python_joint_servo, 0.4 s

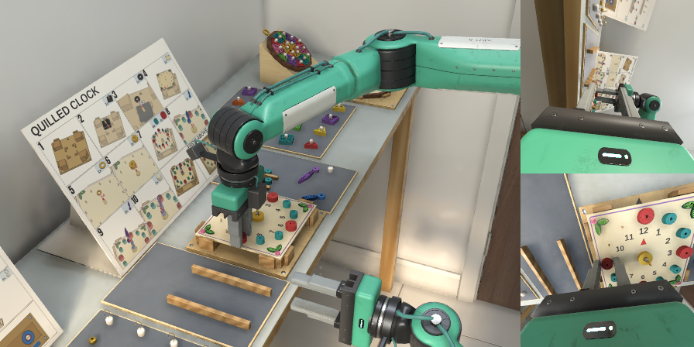R joints 84 4 -89 71 84 -88 68, 632 81 46, 1 0 -100, -1 -100 0, 26. L joints -10 33 -36 137 -56 -52 158, 476 189 59, 100 1 1, -1 1 100, 44. Torso joints 547. Base. Camera 207 874 768, 36 -75 -55, -91 -42 -3
right.servo_j([1.473, 0.063, -1.561, 1.245, 1.469, -1.537, 1.189])
right.gripper.move(0.026)
left.servo_j([-0.169, 0.569, -0.621, 2.388, -0.977, -0.909, 2.763])
left.gripper.move(0.044)
torso.move(0.547)
base.move(0.000, 0.000, 0.000)

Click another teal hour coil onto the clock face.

right.servo_j([1.519, 0.130, -1.513, 1.298, 1.499, -1.601, 1.308])
right.gripper.move(0.022)
left.servo_j([-0.168, 0.568, -0.622, 2.388, -0.977, -0.910, 2.761])
